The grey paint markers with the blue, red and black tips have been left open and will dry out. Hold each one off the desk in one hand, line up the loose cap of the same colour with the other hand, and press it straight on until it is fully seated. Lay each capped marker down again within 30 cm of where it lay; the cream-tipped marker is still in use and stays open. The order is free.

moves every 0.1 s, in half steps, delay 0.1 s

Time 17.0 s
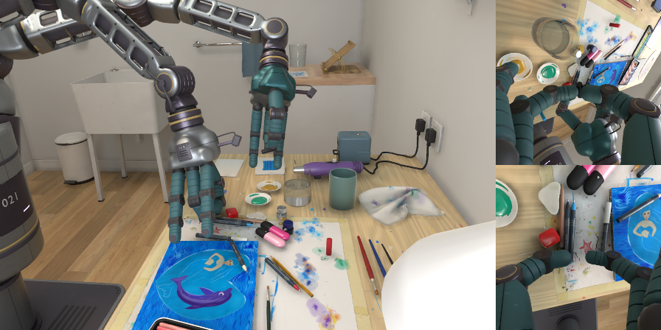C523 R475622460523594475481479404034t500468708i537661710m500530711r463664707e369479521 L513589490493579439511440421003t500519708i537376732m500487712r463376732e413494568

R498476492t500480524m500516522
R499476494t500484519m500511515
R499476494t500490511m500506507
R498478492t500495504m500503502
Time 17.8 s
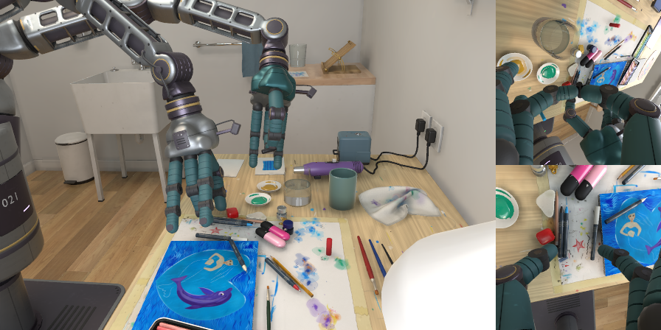C523 R475614457523594475480479404080t500444733i537661710m500552735r463664707e367474519 L513589490493579439511440421003t500519708i537376732m500487712r463376732e413494568

R498494487500504500500 Lt500492495m500513492
R498494487
R498494487500504500500
R498494487
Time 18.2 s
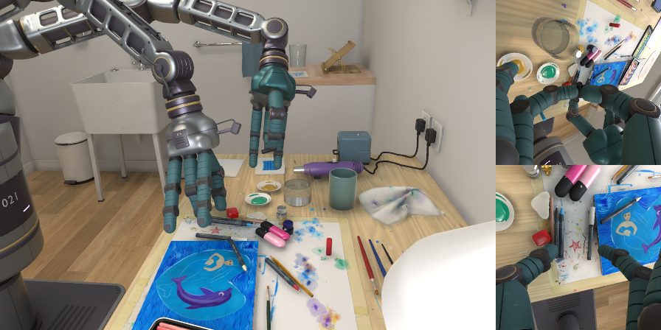C523 R475613454522594474478479405079t500445732i537661710m500552735r463664707e368475519 L513589490493579439511440421003t500519708i537376732m500487712r463376732e413494568

R498494487500504500500e509514500
R498494487e509514500
R498494487500504500500e508510498
R498494487e509508495
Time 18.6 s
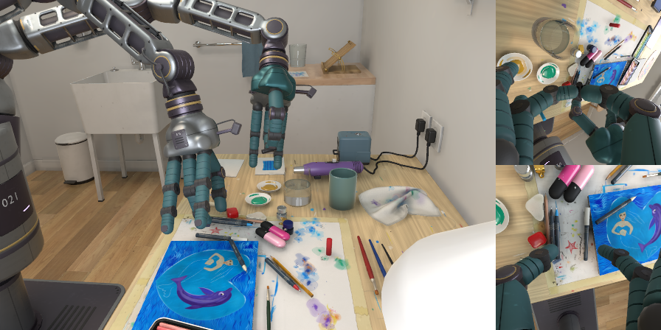C523 R475613452521594474476479405079t500445732i537661710m500552735r463664707e369475518 L513589490493579439511440421003t500519708i537376732m500487712r463376732e413494568

R498494487e510510497
R498498492500502500500e508512498
R497504495e510512497
R498508496e508514498
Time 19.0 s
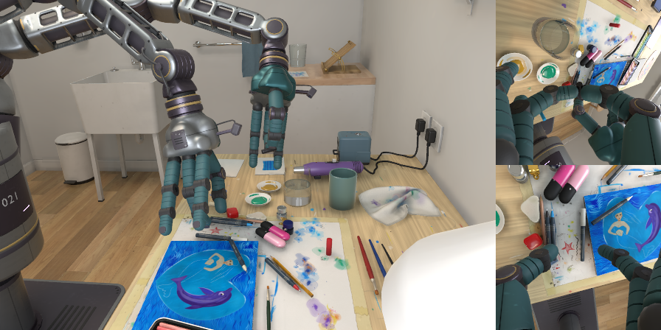C523 R475613450521594473474479406079t500445732i537661710m500552735r463664707e370476518 L513589490493579439511440421003t500519708i537376732m500487712r463376732e413494568

R498508496e509514500
R497508499
R498508501
R497510499
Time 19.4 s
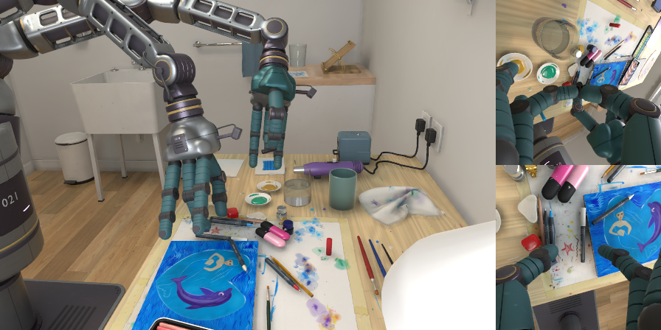C523 R475615450521594473474479406079t500445732i537661710m500552735r463664707e370477518 L513589490493579439511440421003t500519708i537376732m500487712r463376732e413494568

R497512499
R498508496
R497504495
R495502489
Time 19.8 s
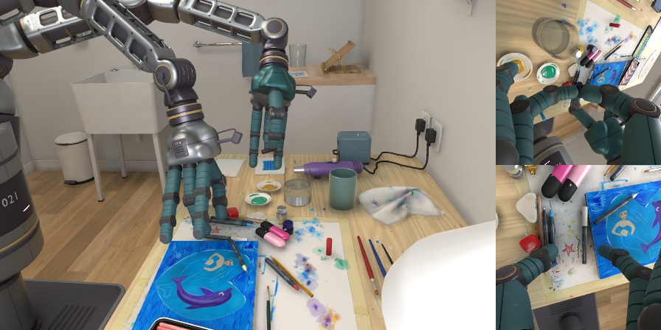C523 R475617450521594473474479406079t500445732i537661710m500552735r463664707e371478518 L513589490493579439511440421003t500519708i537376732m500487712r463376732e413494568

R494502483
R491500478t500501500
R492500475
R493496477
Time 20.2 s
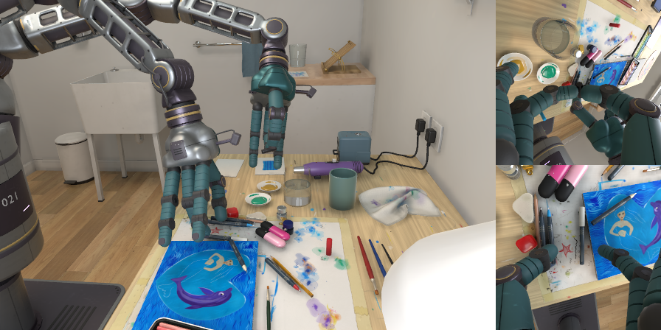C523 R474618447521594474474480406079t500444732i537661710m500552735r463664707e372476515 L513589490493579439511440421003t500519708i537376732m500487712r463376732e413494568

R494488483t500503500i500503497m500497500
R495476489t500506494m500492490 Lt500493496m500514491
R496470496499500498500t500500499m500488482
R498472501t500498501m500488478
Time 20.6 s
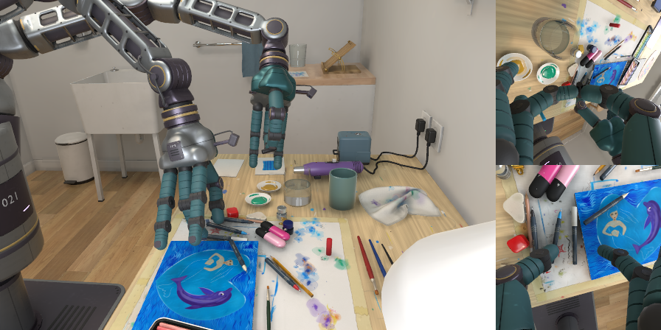C523 R473615444521594473474479406068t500449730i537660711m500546730r463664707e371473514 L513589490493579439511440421003t500519709i537376732m500488711r463376732e413494568

R500482504m500489485
R500490513m500490493
R501494524m500490498
R500496531m500489499
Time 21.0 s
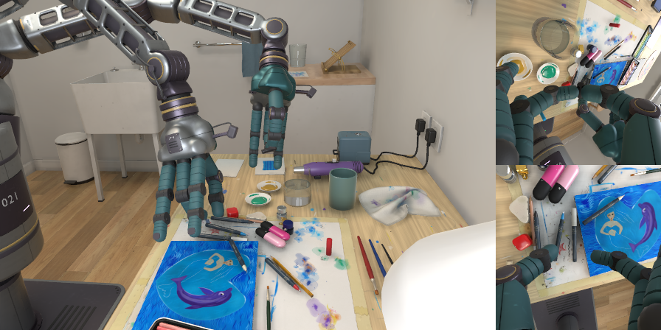C523 R474612447522594473474480406058t500445732i537660711m500532711r463664707e369473516 L513589490493579439511440421003t500520709i537376732m500488710r463376732e413494568

R501496533t500502500m500499499 Lt500492495m500512493
R500498531t500507499i500502498m500497498r500497502e496526522
R501498529t500504497i500505496m500496500r500500499e498524519
R500498518t500503491m500496501r500501499
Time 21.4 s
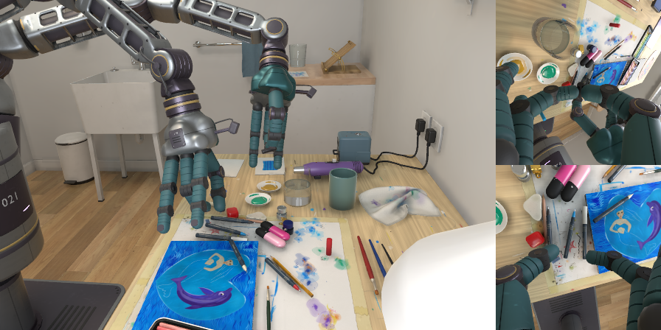C523 R474612454521594473473479406048t500449731i537659711m500526709r463662708e367476521 L513589490493579439511440421003t500520709i537376732m500488710r463376732e413494568

Rt500473501m500496501
Rt500474503m500497500
Rt500483505m500497500
Rt500485502
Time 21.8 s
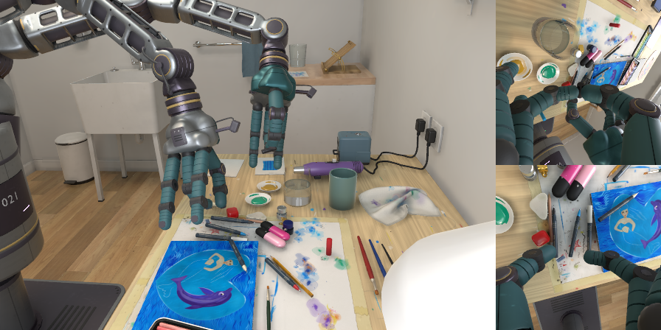C523 R474612455521594473474479406062t500431731i537664707m500521710r463665706e367476521 L513589490493579439511440421003t500520709i537376732m500488710r463376732e413494568

Rt500487501
R498496505t500487500
R500498518t500495499
R501498529t500503499
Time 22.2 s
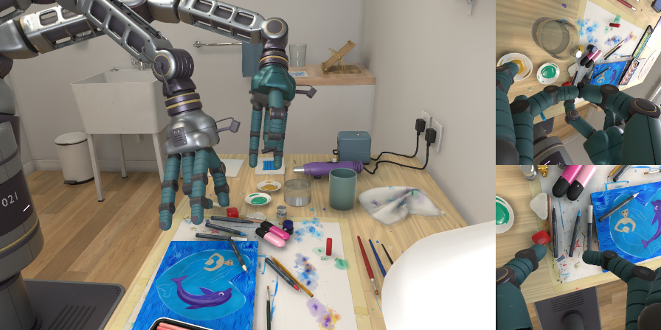C523 R474612456522594473474479406074t500417732i537664707m500519710r463665706e366476522 L513589490493579439511440421003t500520709i537376732m500488710r463376732e413494568

R501498533t500509500
R500498531t500514500
R500500527t500514500
R499506521t500512500
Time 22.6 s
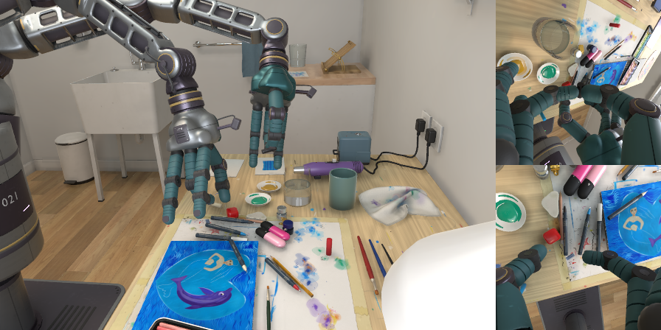C523 R475613463521594473473479406065t500426732i537664707m500519710r463665706e364479525 L513589490493579439511440421003t500520709i537376732m500488710r463376732e413494568

R498512510t500512500
R499518503t500512500
R499520498t500511500
R497520499t500509500
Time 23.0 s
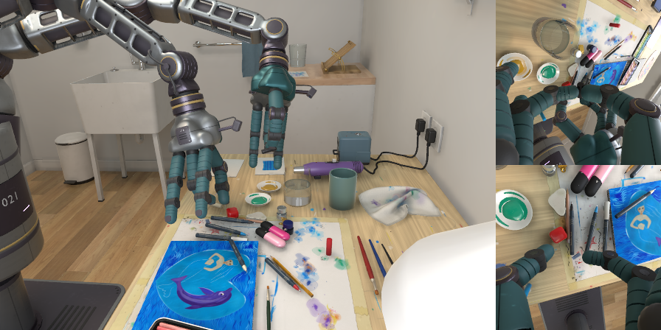C523 R475616465521594473473479406050t500440732i537664707m500519710r463665706e365481526 L513589490493579439511440421003t500520709i537376732m500488710r463376732e413494568

R497520499t500487500
R497520499t500480500
R496522497t500476501
R497526499t500475502 Lt500491494m500511494
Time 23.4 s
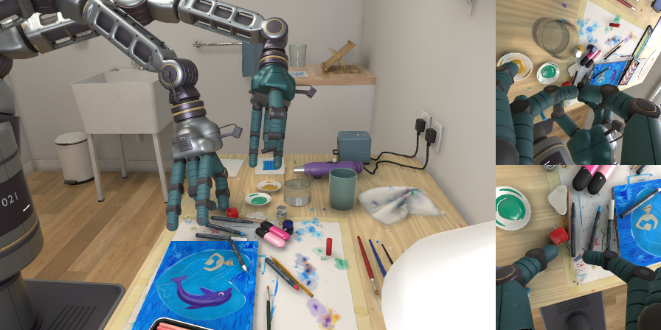C523 R475619465522594474474480406048t500443729i537664707m500519710r463664706e366481525 L513588490493579439510440421003t500520709i537376732m500488710r463376732e413494568

R498528501t500479503
R497530504t500485503
R497528504t500490503
Rt500495503
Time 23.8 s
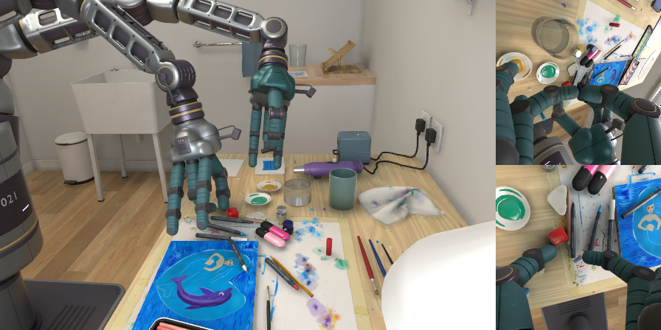C523 R475620465523594477474483405047t500443728i537664707m500519710r463664706e368479522 L513589490493579439510440421003t500520709i537376732m500488710r463376732e414494568

Rt500500504
Rt500504503
Rt500507492
R494524492t500509484
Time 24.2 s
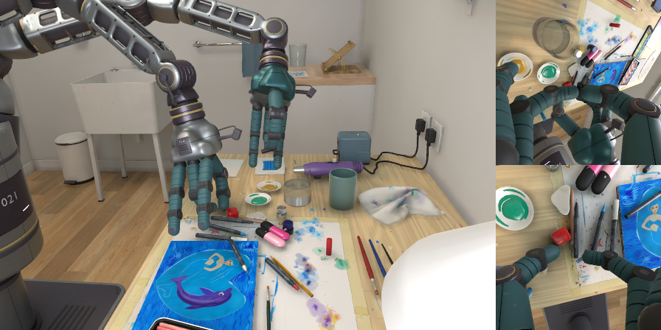C523 R476620467523595478474484405041t500450729i537664707m500519710r463664706e368479522 L513589490493579439511440421003t500520709i537376732m500488710r463376732e413494568

Rt500515480 L498496496
R495500494t500515486e498540523
R497476499
R497462499
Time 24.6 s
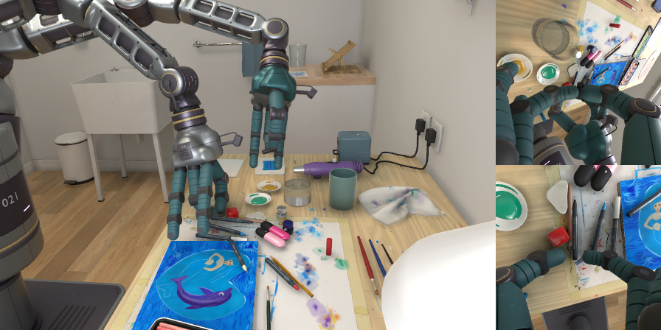C523 R475623465522594474474480406025t500466708i537664707m500519710r463664706e367483525 L514589490493579439511440421003t500520709i537376732m500488710r463376732e413494568

R498462496t500503500
R498472496t500505501 L496498497
Rt500506500
Rt500506500
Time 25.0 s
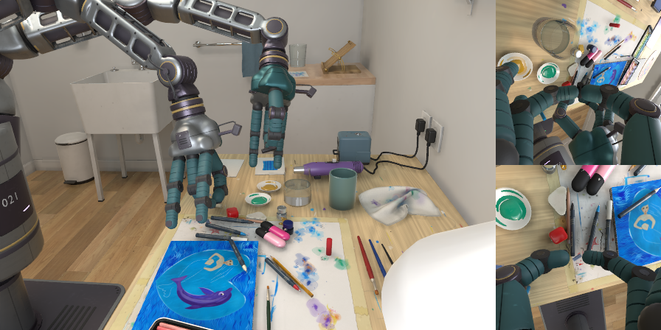C523 R475617465522594473474479406020t500471708i537664707m500519710r463664706e365481526 L513589490493579439511440421003t500520709i537376732m500488710r463376732e413494568

Rt500506500
R500498500t500501499i500499501m500497499r500499501
R498502501t500500501i500499500m500500501r500499500
R498510501t500500499m500499500
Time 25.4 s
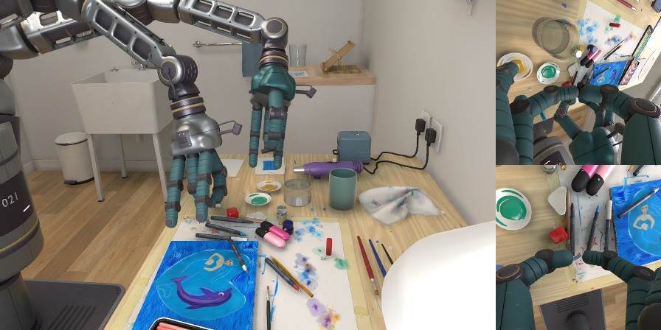C523 R475617465522594473474479406014t500476708i537664707m500518710r463664707e365481526 L513589490493579439511440421003t500520709i537376732m500488710r463376732e413494568

R499520503500502500500t500502500i500501499m500501500r500501499
R499522503m500501500
R499522503r500501500
R501514502
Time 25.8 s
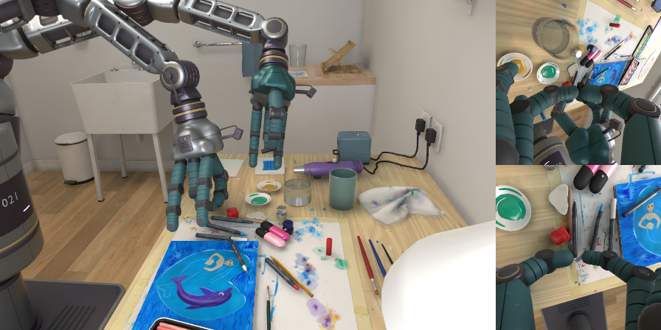C523 R475622466521594473473479406013t500477708i537665706m500519710r463665706e366485526 L513589490493579439511440421003t500520709i537376732m500488710r463376732e413494568

R500504500
hold
hold
hold
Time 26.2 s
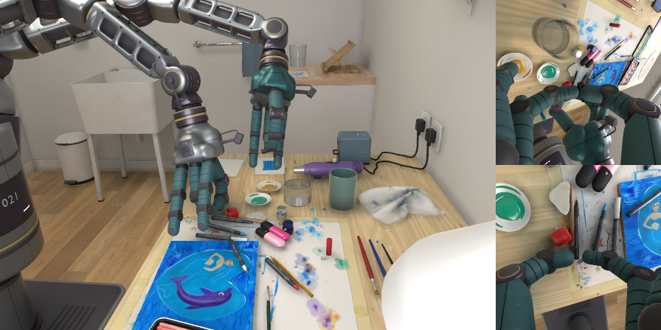C523 R476623466521594473473479406013t500478707i537665706m500519710r463665706e367485526 L513589490493579439511440421003t500520709i537376732m500488710r463376732e413494568

hold
R497500499
R496508497 Lm500511495
R496514496
R496518496
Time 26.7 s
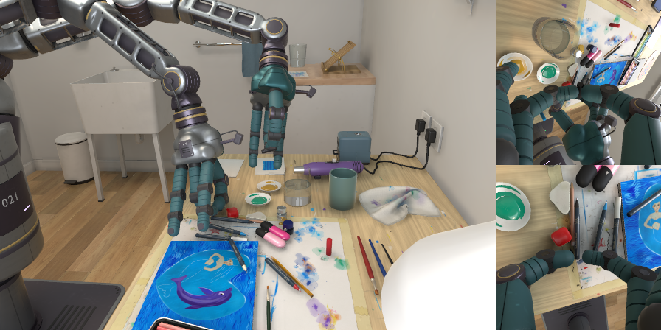C523 R475625466521594473473479406013t500478707i537665706m500519710r463665706e367486526 L513589490493579439511440421003t500519709i537376732m500488711r463376732e413494568

R495518498t500500501
R495514498
R495508498t500498502
R496504497t500497503
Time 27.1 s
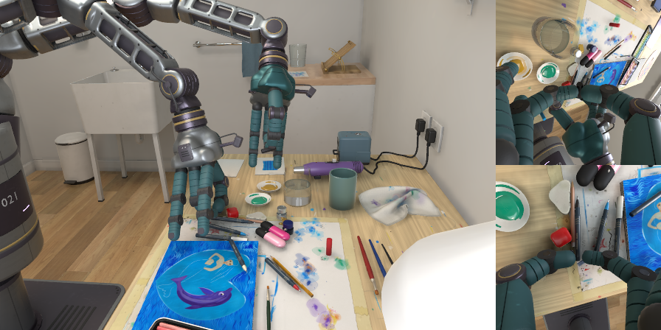C523 R476625466522594475473482406010t500480706i537665706m500519711r463664706e368484524 L513589490493579439511440421003t500519709i537376732m500488712r463376732e413494568

R495502498t500496503
R495500498t500496503
Rt500502502m500496500
R497500499496500502500t500505501m500495500
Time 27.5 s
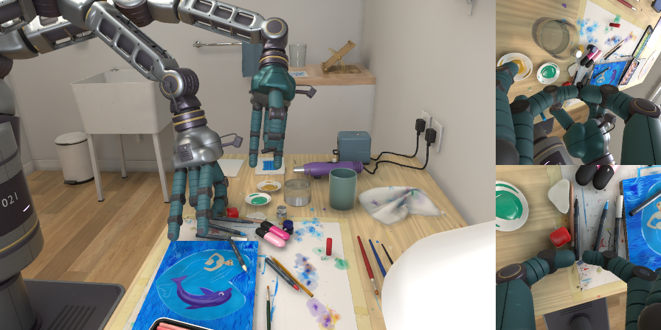C523 R475625466522594475473481406011t500479708i537665706m500519711r463664706e368484525 L513589490493579439511440421003t500519709i537376732m500488712r463376732e413494568

Rt500505500m500495500
Rt500505500m500495500
Rt500504500m500495500
R497498499t500504500m500495500
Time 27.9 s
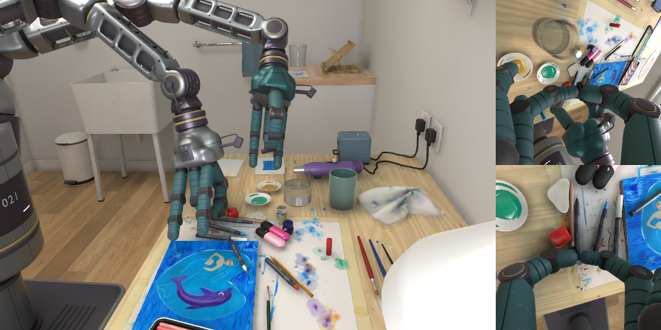C523 R475626466521594474473480406000t500485708i537665706m500513711r463664706e368486525 L513589490493579439511440421003t500519709i537376732m500488712r463376732e413494568

Rt500501499i500499501m500497499r500499500
Rt500502498i500494505m500495497r500497503
Ri500492507r500496504
Rt500503498i500491507r500492507
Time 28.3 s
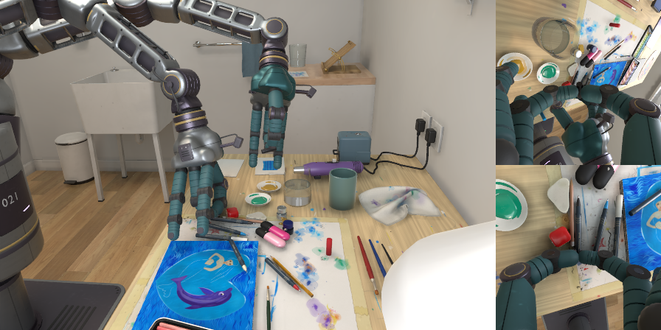C523 R475626466521594473473479406000t500486708i537662709m500511710r463663708e368486526 L513589490493579439511440421003t500519709i537376732m500488712r463376732e413494568

Ri500494505r500496504
Ri500495504m500495498r500497502
Ri500495504m500494497r500498501
Rt500504498i500495504
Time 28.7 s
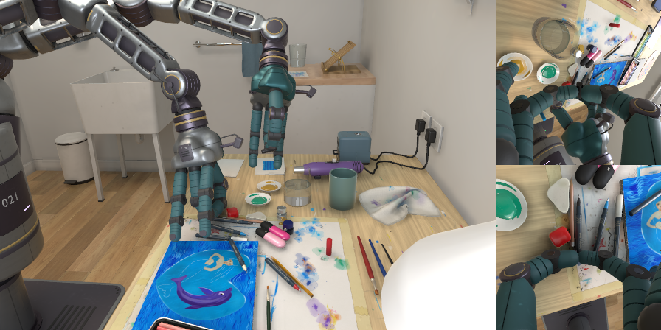C523 R475626466521594473473479406000t500486707i537654715m500510710r463656714e368486526 L513589490493579439511440421003t500519709i537376732m500488712r463376732e413494568

Ri500495504m500493497r500502499
Rr500507495
R497496499504500498500t500501499i500502499m500497498
R497496499507500496500t500495500i500510492m500505500r500508493
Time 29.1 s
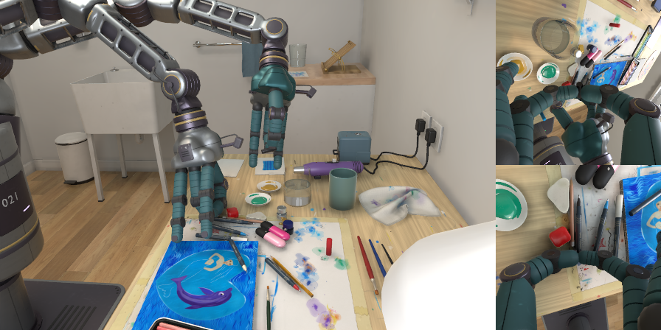C523 R475626466521594473473479406000t500487707i537649719m500510710r463655715e368485525 L513589490493579439511440421003t500519709i537376732m500488712r463376732e413494568

R498496496510500497500t500491500i500514488m500510500 Lm500512493
R497496495512500496500t500491500i500512490r500510491
R498496496513500495500r500506494
R497498495512500496500r500506494
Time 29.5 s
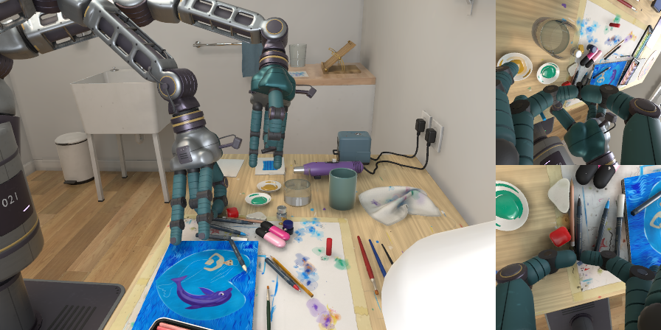C523 R475626466523595480472487405011t500479707i537663708m500519710r463658712e370478519 L513589490493579439511440421003t500519709i537376732m500488712r463376732e413494568

R496500497t500499500r500506494
R497504495t500501500r500507494
R496504493r500507494
R494502488498500501500t500501501r500506494
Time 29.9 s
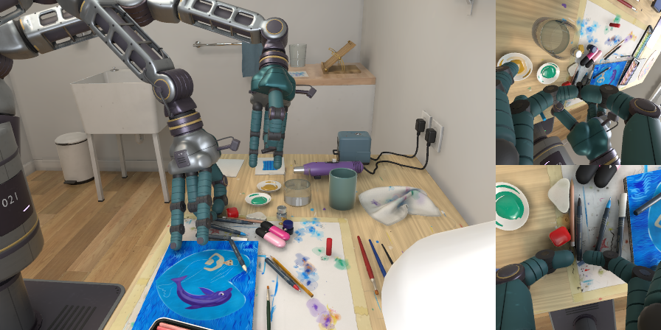C523 R475626465524596484472491404014t500478707i537664707m500520710r463660711e372476516 L513589490493579439511440421003t500519709i537376732m500488712r463376732e413494568

R493500486495500503500r500503497
R493498486492500502500
R495496491488500504500
R497492495484500504500
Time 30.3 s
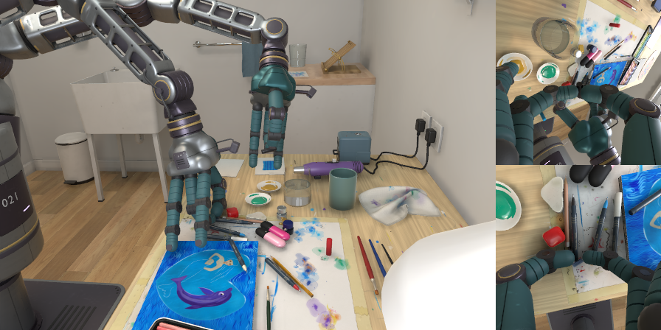C523 R474627463523595480472487405013t500478708i537664707m500520710r463664707e371479519 L513589490493579439511440421003t500519709i537376732m500488712r463376732e413494568

R500492500486500503500
R500494500492500502500
hold
R498498496
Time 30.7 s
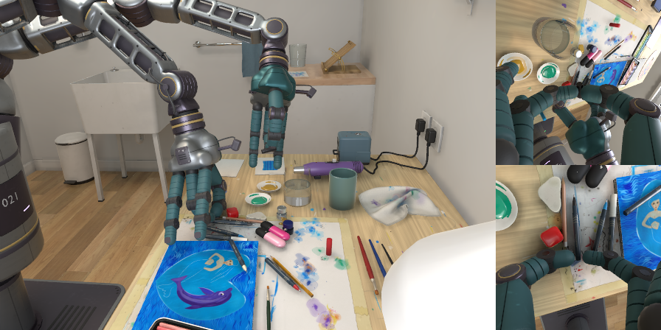C523 R474626463521594473473479406013t500478708i537664707m500520710r463664706e369484524 L513589490493579439511440421003t500519709i537376732m500488712r463376732e413494568

hold
L497496499t500492495m500513492
hold
R499500498
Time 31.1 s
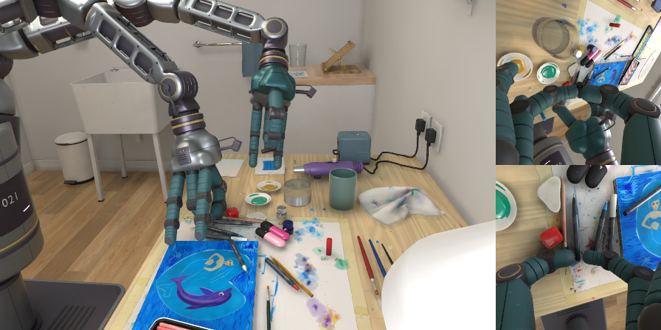C523 R474626462521594473473479406013t500478708i537664707m500520710r463664706e369484524 L513589490493579439511440421003t500519709i537376732m500488712r463376732e413494568

R499502498
R497504499
R497504499
R496506497
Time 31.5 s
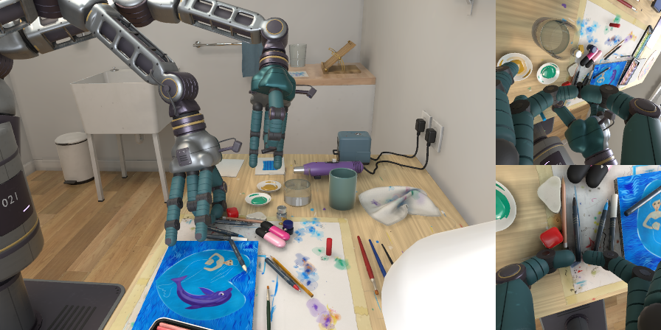C523 R474627463521594473473479406013t500479708i537664707m500520710r463664706e369485524 L513589490493579439511440421003t500519709i537376732m500488712r463376732e413494568

R496504497t500499500
R496500497t500498501
hold
R496500497497500499500
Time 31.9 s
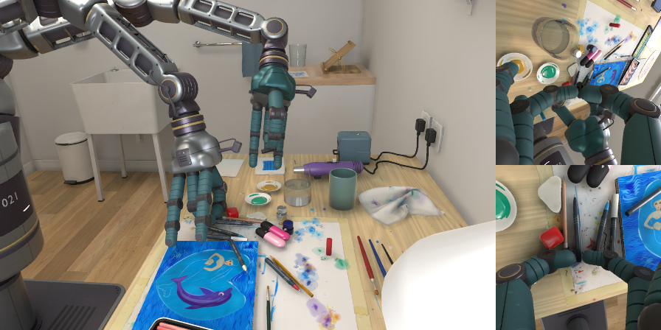C523 R474627463521594474473480406013t500479707i537664707m500520710r463664706e369485523 L513589490493579439511440421003t500519709i537376732m500488712r463376732e413494568

Rt500501501m500498500
Rt500504501m500495500
hold
Rt500504501m500495500
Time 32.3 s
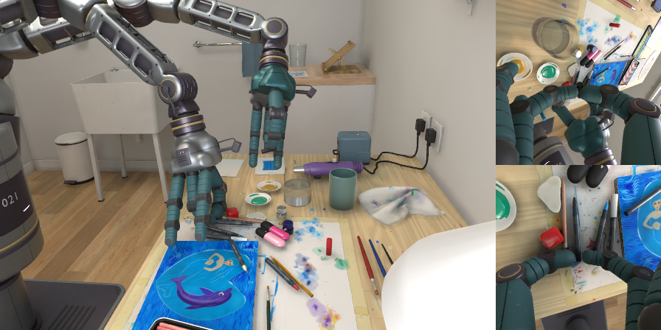C523 R474627463521594473473479406008t500481707i537664707m500517710r463664706e369485524 L513589490493579439511440421003t500519709i537376732m500488712r463376732e413494568

Rt500503501m500495500
Rt500503501
Rt500500499m500497499r500499501
Rt500504497i500496503m500491494r500493506
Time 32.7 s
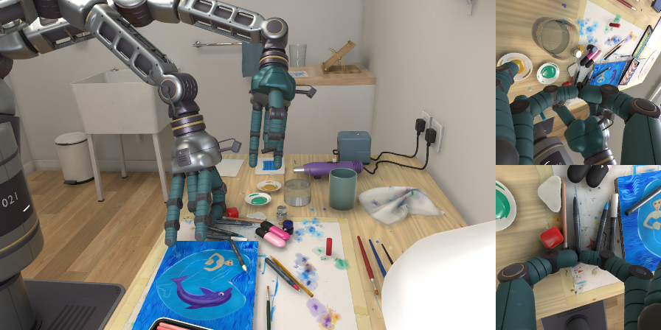C523 R474627463521594473473479406002t500484708i537664707m500514711r463664706e369485524 L513589490493579439511440421003t500519709i537376732m500488712r463376732e413494568

Rt500508494i500491508m500484489r500490508
Rt500510494i500489509m500482488r500490508
Rt500511494i500490508m500481488r500490508
Ri500490508r500490507
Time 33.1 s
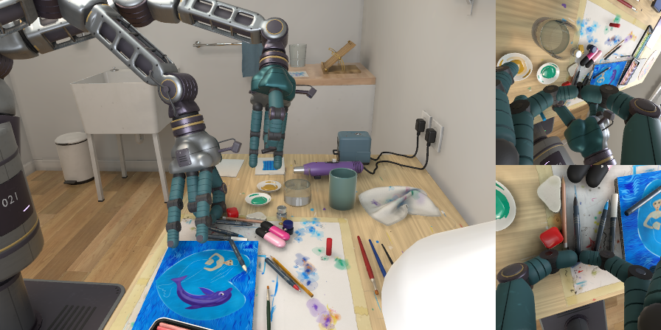C523 R474627462521594473473479406002t500484707i537655715m500514711r463655714e369485524 L513589490493579439511440421003t500519709i537376732m500488712r463376732e413494568

Ri500490507r500489507
Ri500489507r500489507
Ri500493505r500489507
Ri500492505r500489506
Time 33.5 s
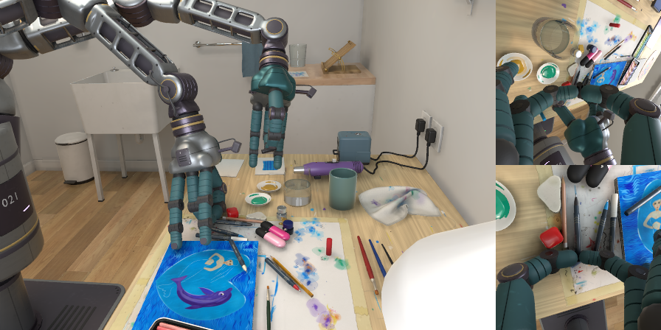C523 R474627462521594473473479406002t500484707i537642724m500514711r463642723e369485524 L513589490493579439511440421003t500519709i537376732m500488712r463376732e413494568

R497498499i500493504r500489506
R497492499i500499501r500489506
R498480501502498499500i500498501m500481489r500489506
R498462501504494496500
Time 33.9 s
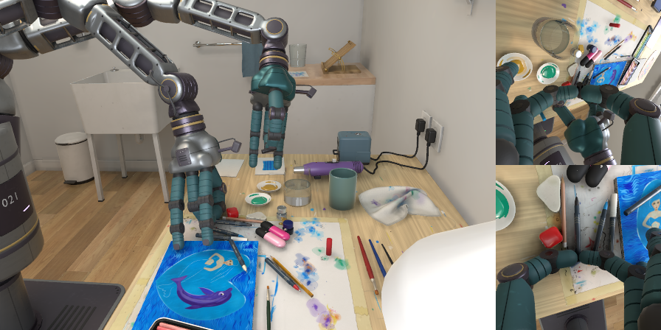C523 R474627462521594472473478406002t500483708i537639726m500513710r463633728e368484524 L513589490493579439511440421003t500519709i537376732m500488712r463376732e413494568

R496444504509484491500i500502498r500494503
R493430508512474489500e485400449
R493426513514466488500e484394434 L497494490t500493496m500514491
R496430513515464486500e488394414 L498496483
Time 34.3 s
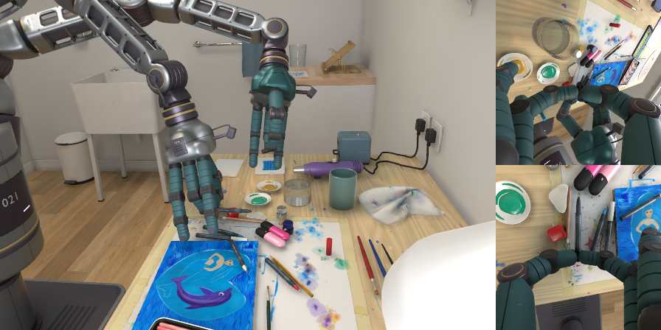C523 R474615464530593482486485402001t500483709i537632730m500513710r463625732e364464515 L513589490492579439511440421003t500519709i537376732m500488712r463376732e413494568

R495436512517466485500e492398396 L499496476
R494436510518466486500e496408386 L497496468500498500500
R494436510516466487500e498422385 L497494463
R496438511516466487500e498434380 L487498466
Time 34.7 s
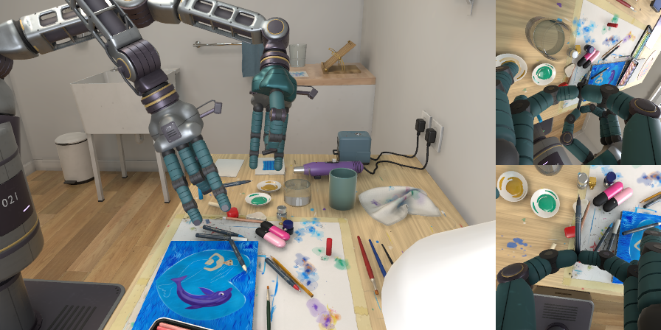C523 R474602468543590501511496401001t500483709i537633730m500512710r463625732e361442492 L513589484492579439511440421003t500520709i537376732m500488710r463376732e414494564

R496442511516468487500e498448382 L481500471
R496454506513474491500e502468411 L477500480t500492495m500512493
R497470504511484495500e505488448 L481498489
R499486503t500512491m500483490r500499500e512502478 L488496499
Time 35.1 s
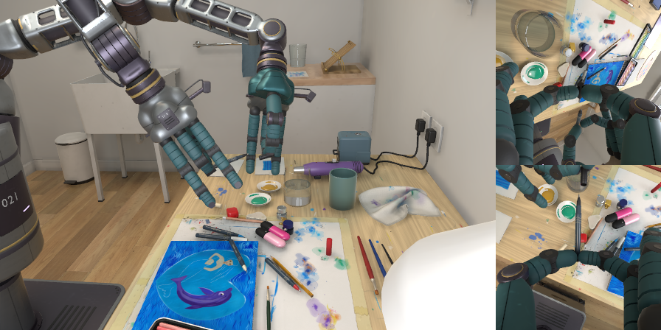C523 R473592470549586517531502405001t500483709i537633730m500512710r463625732e359433473 L510589479493579439511440421003t500520709i537376732m500488710r463376732e413491565

hold
Rt500512492i500508495m500485491r500499500 L497496499
Rt500508494i500507495m500490495r500498501
Rt500506496m500493497
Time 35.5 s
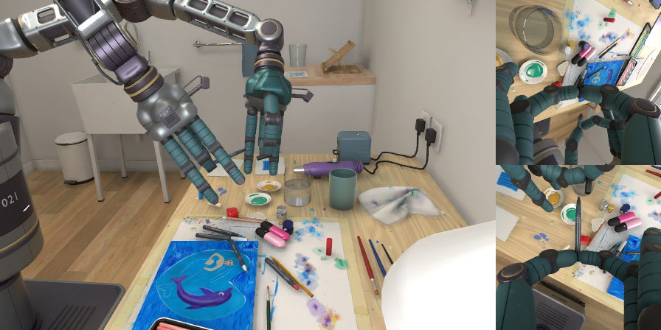C523 R473591471548585520532503405001t500483709i537634729m500513710r463624733e359433472 L510589479493579439511440421003t500520709i537376732m500488710r463376732e413491566

Rt500506495i500506496r500499500
Ri500508495 L496492500
R499498498500502504500t500506496r500501499 L492488502
R499500498499504507500 L488484504
